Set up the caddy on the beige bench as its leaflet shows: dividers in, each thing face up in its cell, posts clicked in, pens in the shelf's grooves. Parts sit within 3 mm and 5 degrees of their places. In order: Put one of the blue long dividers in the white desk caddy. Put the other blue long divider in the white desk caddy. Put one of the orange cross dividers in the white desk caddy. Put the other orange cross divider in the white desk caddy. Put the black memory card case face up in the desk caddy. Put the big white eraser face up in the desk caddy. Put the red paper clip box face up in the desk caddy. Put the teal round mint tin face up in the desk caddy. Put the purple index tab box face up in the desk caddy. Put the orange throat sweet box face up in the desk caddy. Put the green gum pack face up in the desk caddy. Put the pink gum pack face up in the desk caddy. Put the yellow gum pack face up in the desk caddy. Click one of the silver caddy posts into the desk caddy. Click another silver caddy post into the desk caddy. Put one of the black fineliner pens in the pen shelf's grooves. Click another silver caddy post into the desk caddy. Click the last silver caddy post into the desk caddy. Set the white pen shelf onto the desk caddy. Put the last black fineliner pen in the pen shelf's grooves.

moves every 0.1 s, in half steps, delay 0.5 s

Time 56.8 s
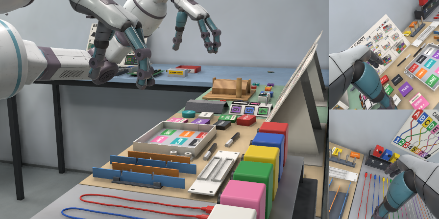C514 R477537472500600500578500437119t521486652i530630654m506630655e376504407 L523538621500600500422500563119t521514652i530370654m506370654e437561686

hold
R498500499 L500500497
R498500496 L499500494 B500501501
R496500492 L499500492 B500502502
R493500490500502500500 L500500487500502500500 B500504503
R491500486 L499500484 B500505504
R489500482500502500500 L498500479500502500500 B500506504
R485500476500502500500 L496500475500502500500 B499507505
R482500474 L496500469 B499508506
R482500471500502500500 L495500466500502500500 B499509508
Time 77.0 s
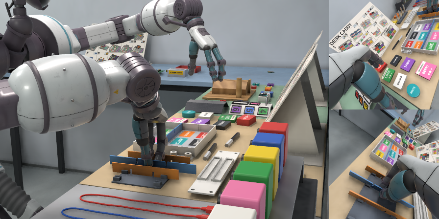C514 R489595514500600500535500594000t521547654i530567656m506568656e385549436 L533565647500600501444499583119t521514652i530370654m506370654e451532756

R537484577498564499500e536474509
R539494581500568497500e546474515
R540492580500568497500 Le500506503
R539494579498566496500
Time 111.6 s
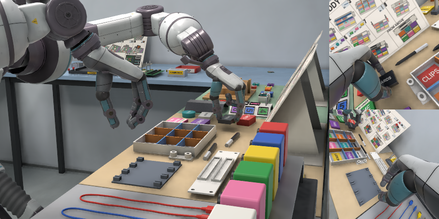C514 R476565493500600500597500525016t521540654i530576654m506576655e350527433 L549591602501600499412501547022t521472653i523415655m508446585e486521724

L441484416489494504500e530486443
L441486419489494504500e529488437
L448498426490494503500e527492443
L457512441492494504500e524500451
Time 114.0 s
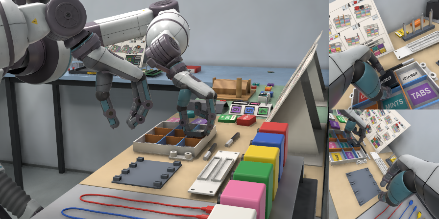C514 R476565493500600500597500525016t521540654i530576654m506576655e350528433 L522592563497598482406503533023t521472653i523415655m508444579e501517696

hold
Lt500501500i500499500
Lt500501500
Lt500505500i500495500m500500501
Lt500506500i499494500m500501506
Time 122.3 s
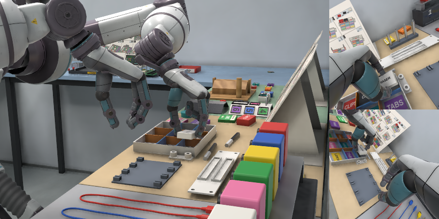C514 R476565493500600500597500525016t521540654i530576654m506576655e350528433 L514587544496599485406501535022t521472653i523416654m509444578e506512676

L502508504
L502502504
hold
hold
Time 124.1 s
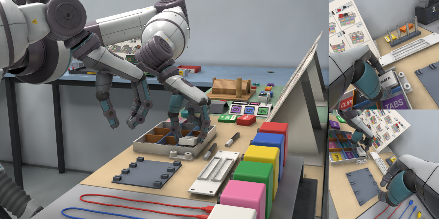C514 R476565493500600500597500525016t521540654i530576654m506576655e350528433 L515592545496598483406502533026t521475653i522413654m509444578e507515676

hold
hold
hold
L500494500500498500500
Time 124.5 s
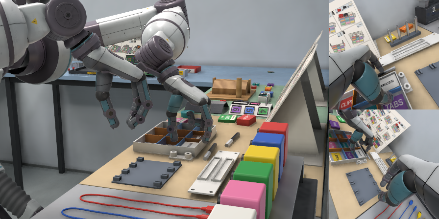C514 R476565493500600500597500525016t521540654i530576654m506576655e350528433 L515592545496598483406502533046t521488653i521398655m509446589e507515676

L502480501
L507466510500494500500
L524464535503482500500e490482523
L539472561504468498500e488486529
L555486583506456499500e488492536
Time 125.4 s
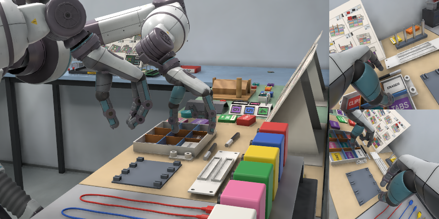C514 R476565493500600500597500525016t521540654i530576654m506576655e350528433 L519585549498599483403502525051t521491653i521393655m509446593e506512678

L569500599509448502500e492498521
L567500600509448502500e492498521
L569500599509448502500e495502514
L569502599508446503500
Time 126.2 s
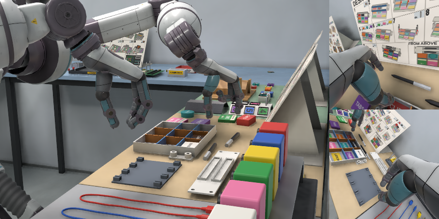C514 R476565493500600500597500525016t521540654i530576654m506576655e350527433 L545584588504600493410501457051t521491653i521393655m509446593e501510692

L545526566505466504500e506520499
L528534536504480501500
L510534513
L502520501
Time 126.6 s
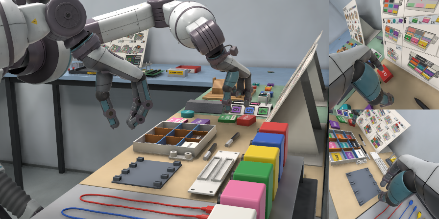C514 R476565493500600500597500525016t521540654i530576654m506576655e350528433 L559584608503600498431500428051t521491653i521393655m509446593e500511696

L500506500
hold
hold
L501508498500500503500
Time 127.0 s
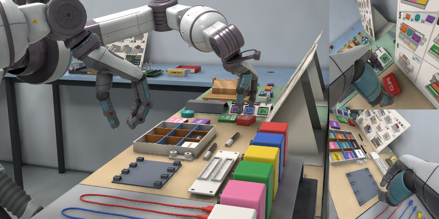C514 R476565493500600500597500525016t521540654i530576654m506576655e350528433 L567589619500600500447500415051t521491653i521393655m509446593e501514696

L502518497500498503500
L502526497
L501528498
L500524500
L500518500
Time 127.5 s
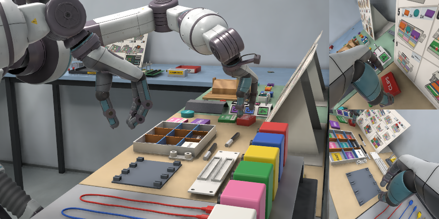C514 R476565493500600500597500525016t521540654i530576654m506576655e350528433 L567591619501600501447501415051t521491653i521393655m509446593e501515696

hold
hold
hold
Lt500498500i500502500
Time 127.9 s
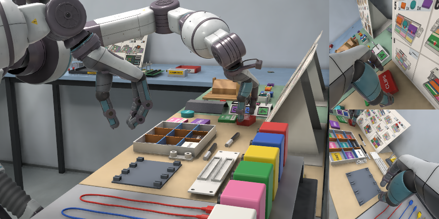C514 R476565493500600500597500525016t521540654i530576654m506576655e350528433 L567595619500600501448501415051t521491653i521393655m509446593e502516694

Lt500494500i500505500
hold
Li500505500
Lt500496500i500505500
Li500505500
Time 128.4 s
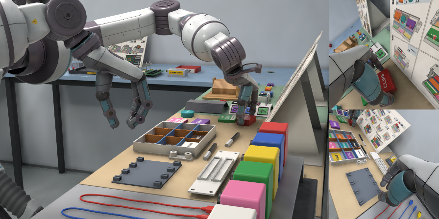C514 R476565493500600500597500525016t521540654i530576654m506576655e350528433 L567597618500600501448501415051t521491653i521393655m509446593e502517694

Lt500499500i500502500
Lt501494500i501507500m500500498
Lt501488499i501512499m500501496
Lt501486499i502514499
L500498500t501484498i502514498m500500496
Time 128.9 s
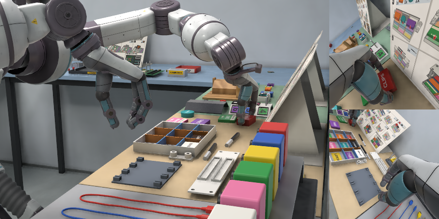C514 R476565493500600500597500525016t521540654i530576654m506576655e350528433 L567597619500600501448501415042t521485653i521399655m509446593e502517694

L500488500i502515498m500500496
L498474499499502502500m500500496
L493462492500514500500m500500496
L485458486500530500500e485486526
L477468478498550499500m500500496e480492540
L470482473498564499500e476496549
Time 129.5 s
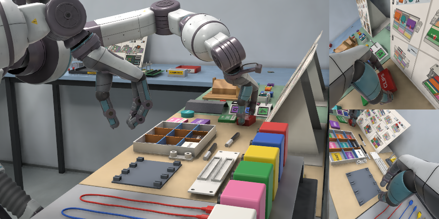C514 R476565493500600500597500525016t521540654i530576654m506576655e350528433 L567597619500600501448501415040t521484653i522401655m509446589e502517694

L467490468498572499500m500500497e473498552
L465494467498574499500m500499498
L465490467496574499500
L466492469496574499500
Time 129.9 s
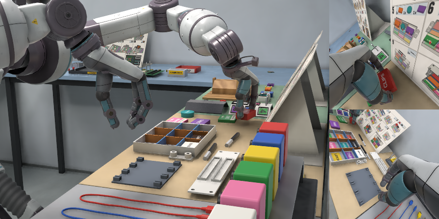C514 R476565493500600500597500525016t521540654i530576654m506576655e350528433 L566591617500600501440501420040t521484653i522401654m509446584e501514696

L466492469494574501500e468516556
L467492468496574502500e471520553
L468490466496574502500e474520545
L467492468494574501500
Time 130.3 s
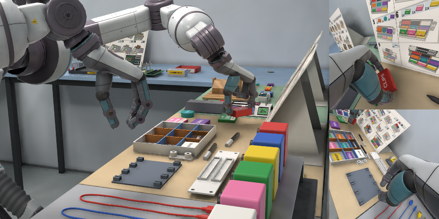C514 R476565493500600500597500525016t521540654i530576654m506576655e350528433 L559588611501600501410501456040t521484653i522401654m509446580e496514706

L467492468494574501500
L467492468496574502500
L468490466495576504500e492512514
L468490466495576504500e500516503
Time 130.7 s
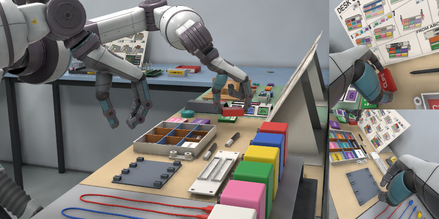C514 R476565493500600500597500525016t521540654i530576654m506576655e350528433 L552586604500600499400500506040t521484653i522401654m509445580e490516716

L468492466496574505500e508518496
L468492466496574505500e516520485
L469492464496574505500e524522475
L469494464496574505500
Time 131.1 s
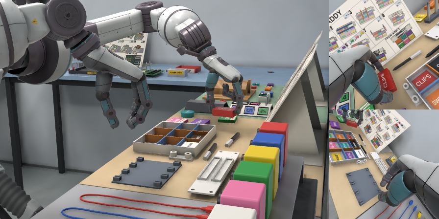C514 R476565493500600500597500525016t521540654i530576654m506576655e350528433 L545585598499600499417500555040t521484653i522401654m509445580e486517722

L467494463499574504500
L467492463499574504500
L469500464501570506500e543522439
L471512468501562506500e539530441
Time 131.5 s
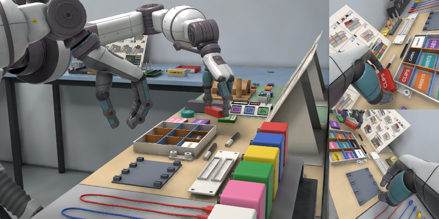C514 R476565493500600500597500525016t521540654i530576654m506576655e350527433 L538583591497600498455500589040t521484653i522401654m509445580e488520722

L480528480502542504500e528526456
L492534491500520503500
L497522498
L499512502
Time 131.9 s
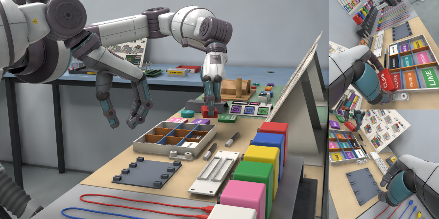C514 R476565493500600500597500525016t521540654i530576654m506576655e350527433 L532581584495600500505500600040t521484653i522401654m509445580e494524713

hold
L501500498
hold
hold
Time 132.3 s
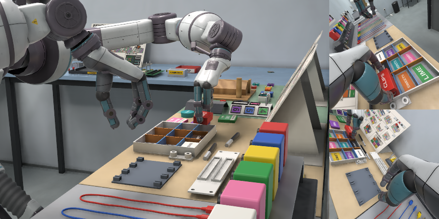C514 R476565493500600500597500525016t521540654i530576654m506576655e350527433 L528585580494600502535500594040t521484653i522401654m509445579e499528705

L503506502502500504500
L505514504503498510500
L504518501503498510500
L504518498
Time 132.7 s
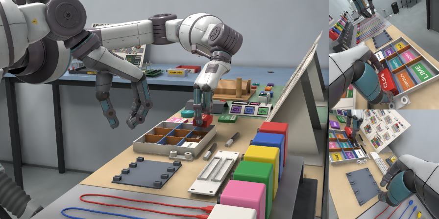C514 R476565493500600500597500525016t521540654i530576654m506576655e350528433 L527587580493600502535501594040t521484653i522401654m509445579e499529705

L504514498
L503512500
hold
L500504500
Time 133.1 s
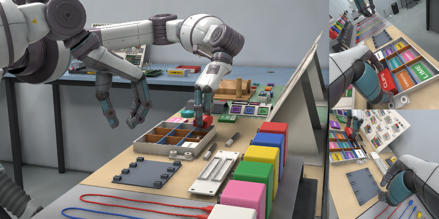C514 R476565493500600500597500525016t521540654i530576654m506576655e350528433 L528588581490599503535501594040t521484653i522401654m509445579e500530704

hold
hold
hold
Lt500492500i500507500
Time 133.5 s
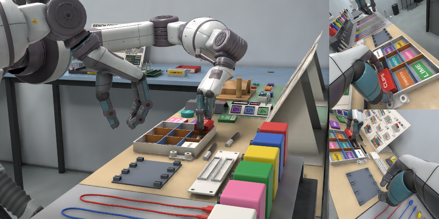C514 R476565493500600500597500525016t521540654i530576654m506576655e350528433 L528591580488599504534501594040t521484653i522401654m509445579e501531703

Lt501500500i500501500
Lt500501500i500499500
hold
Lt500501500i501499500
Li500499500
Lt500505500i500495500m500500501
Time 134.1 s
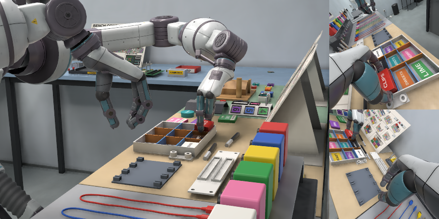C514 R476565493500600500597500525016t521540654i530576654m506576655e350528433 L528591580488599504535501594041t521484653i522401654m509445579e501531703

Lt500504500m500501506
Lt500503500i500497500m500500507
Lm500500508
L500492500m500500507
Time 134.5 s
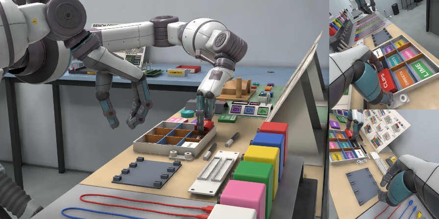C514 R476565493500600500597500525016t521540654i530576654m506576655e350528433 L528591580488599504535501594044t522486653i522399655m509445579e501531703

L500480500m500500506
L498468513500492500500t500499500
L495466534501478498500m500500502
L492472564500462497500
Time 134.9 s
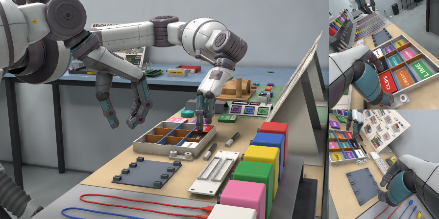C514 R476565493500600500597500525016t521540654i530576654m506576655e350528433 L528591580488599504535501594049t522490653i522395655m509446584e501531703

L487486588498448496500
L486496602498438493500e408504631
L484500605498434493500
L483500607500434493500
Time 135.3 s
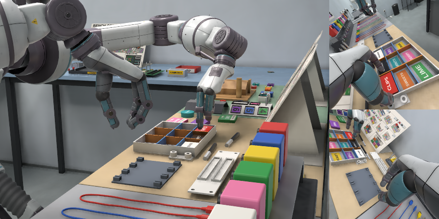C514 R476565493500600500597500525016t521540654i530576654m506576655e350528433 L528588581488599504533501594049t522490653i522395655m509446592e500529704

L484500605500434493500
L484500605502434494500
L484500605502434494500
L484500605504434495500
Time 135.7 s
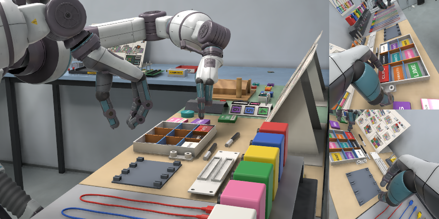C514 R476565493500600500597499525016t521540654i530576654m506576655e350528433 L527585596490600500500500600049t522489653i522395655m509446593e487527724

L485502604504434495500
L488508593505440496500
L489520574507452498500
L493530550506468499500
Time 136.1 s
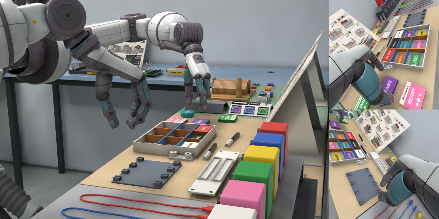C514 R476565493501600500597499525016t521540654i530576654m506576655e350528433 L524585618496600496455501589049t522489653i522395655m509446593e466530746

L499536524506484499500
L501530508
hold
L500502500500500500500
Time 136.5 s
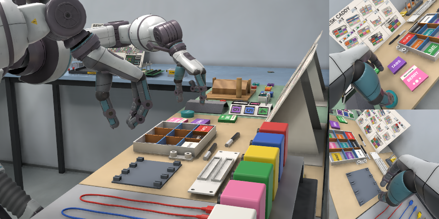C514 R476565493501600500597499525016t521540654i530576654m506576655e350528433 L521585638501600497420503561049t522489653i522395655m509446593e447538758

hold
hold
L496508502t500498500i500502500
L490516503t500495500i500505500
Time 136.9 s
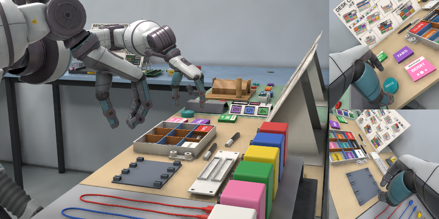C514 R476565493500600500597500525016t521540654i530576654m506576655e350528433 L521591645502600499412502548049t522489653i522395655m509446593e442541760

L490524503
L492526501t500495500i500505500
L497524500t500499500i500501500
L498518499t500496500i500505500m500500499
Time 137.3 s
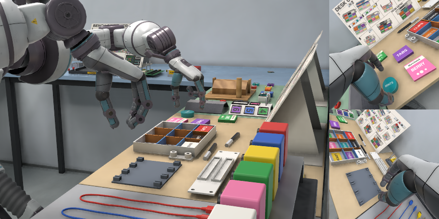C514 R476565493500600500597500525016t521540654i530576654m506576655e350528433 L521592645502600499412502548049t522489653i522395655m509446593e442541760

Lt499500500i500501500m500500501
L500504500t500499500i500502500m500500501
Lt500493499i500507499m500500498
Lt500499500i499500500m500499500
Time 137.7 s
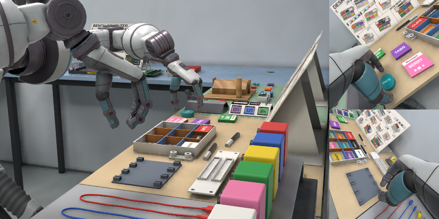C514 R476565493500600500597500525016t521540654i530576654m506576655e350528433 L519596646502600499412502548041t522485653i522400655m509446593e441542761

Li500499500m499500500
Lt500500501i500501500m500500501
Lt500496500i500505500
Lt500495500i500505500
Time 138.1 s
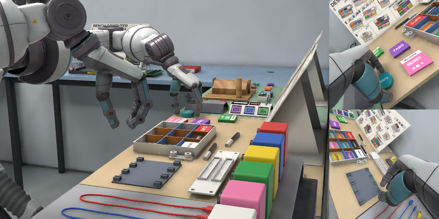C514 R476565493500600500597500525016t521540654i530576654m506576655e350528433 L519598645502600499412502548038t521483653i522402655m509446593e441542761

Lt500495500i500504501
Lt500496500i501504500
Lt500496500i501505500
Lt500498499i500504499
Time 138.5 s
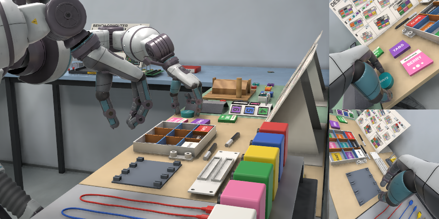C514 R476565493500600500597500525016t521540654i530576654m506576655e350528433 L519598645502600499412502548036t521481653i522404654m508446593e441542761

Lt501493499i501508499m500500498
Lt501487498i501513498m500501496
Lt501485497i502514497
L500494500t501485497i502514497m500500496
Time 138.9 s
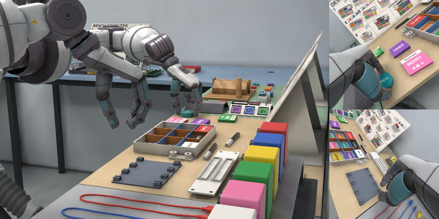C514 R476565493500600500597500525016t521540654i530576654m506576655e350528433 L519598645502600499412502548028t521476653i522409655m509446593e441542761

L500484500t501485497i502515497m500500496
L499470492m500500496
L497458480m500500496
L495458454499498502500
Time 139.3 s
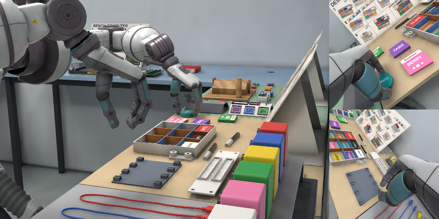C514 R476565493500600500597500525016t521540654i530576654m506576655e350528433 L519598645502600499412502548026t521475653i522411655m509446590e441542761

L493470422500496500500m500500496e577462463
Re501504498 L489482397502496501500e602456444
L486488388502494501500m500499497
L486488388500494500500
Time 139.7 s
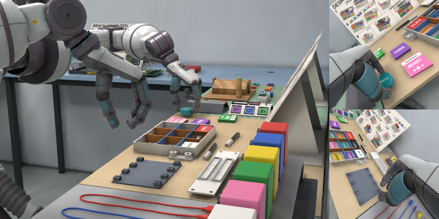C514 R476565493500600500597500525016t521540654i530576654m506576655e350528433 L519594645502600499412502548025t521474653i522411655m509446585e441542761

L487486390
L486486392498496499500m500499498
L485486389498494499500e594458401
Re499494502 L485486389500494500500
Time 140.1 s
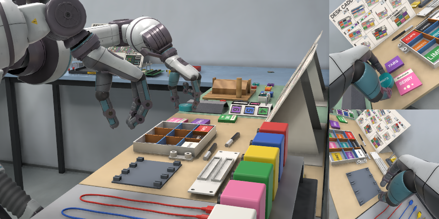C514 R476565493500600500597500525016t521540654i530576654m506576655e350528433 L517588629501600500411501546025t521474653i522411655m509446581e454535754

L485486389500494500500
L487486390
L487486390498496499500e565466379
L488494396500494500500e558474381
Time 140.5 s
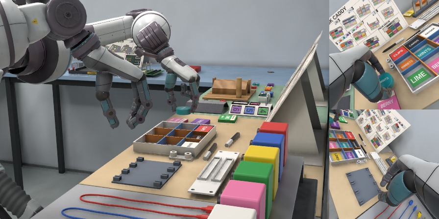C514 R476565493500600500597500525016t521540654i530576654m506576655e350528433 L514586607501600499409502542026t521474653i522411655m509445579e475525737

L488506409e547486393
L492520434498498499500
L495528466
L499526492
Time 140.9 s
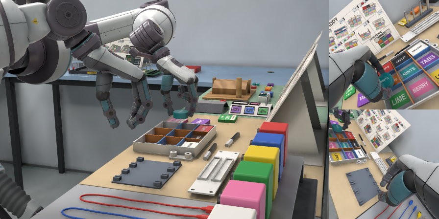C514 R476565493500600500597500525016t521540654i530576654m506576655e350527433 L511583584501600500408501539026t521474653i522411655m509444578e492516714

hold
L502504501500500500500
hold
hold
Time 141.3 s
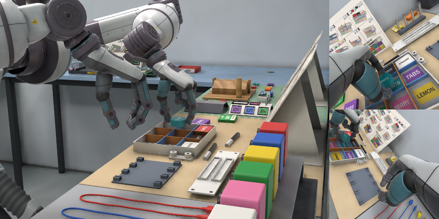C514 R476565492500600500597500525016t521540654i530576654m506576655e350527433 L508585568501600500407501536026t521474653i522411655m509444578e502513693

L500506500498500499500
L502514501498500496500
L500518503
L500516500498500499500t502485497i502514497
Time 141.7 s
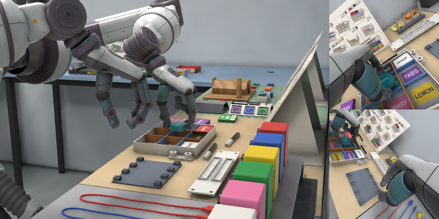C514 R476565493500600500597500525016t521540654i530576654m506576655e350527433 L508588568501600499407502536026t521474653i522411655m509444578e503514691

hold
hold
hold
Lt501489498i501511498
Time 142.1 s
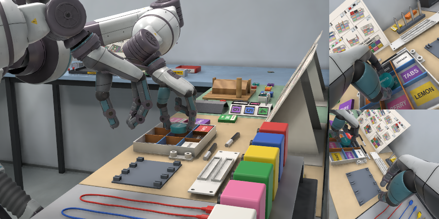C514 R476565493500600500597500525016t521540654i530576654m506576655e350527433 L509590568503600499407503536026t521474653i522411655m509444578e503515691

Lt500496500i500504500
Lt500501500i500499500
hold
Lt500501500i500499500
hold
Lt500503500i499497500
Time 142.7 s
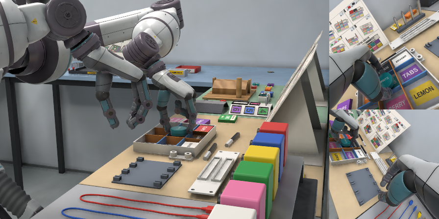C514 R476565493500600500597500525016t521540654i530576654m506576655e350527433 L509591567503600498407503536027t522475653i522411655m509444578e503516691

Lt500505500i499494500m500501504
Li500494500m500502508
Lm500501511
Lm500501509
Lm500499506
